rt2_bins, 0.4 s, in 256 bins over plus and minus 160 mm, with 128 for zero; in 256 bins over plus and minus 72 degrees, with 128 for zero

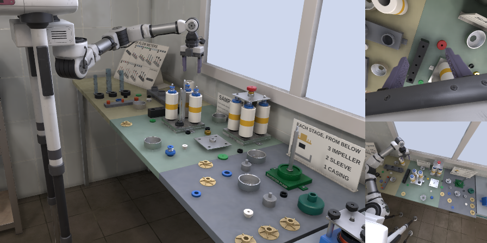R 838 36 223, 6 2 -100, 55 -83 1, 70. Base. Camera -41 -1379 588, 47 80 -36, 87 -50 4

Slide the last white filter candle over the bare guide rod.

0 157 186 100 129 126 123 94 128 128 128
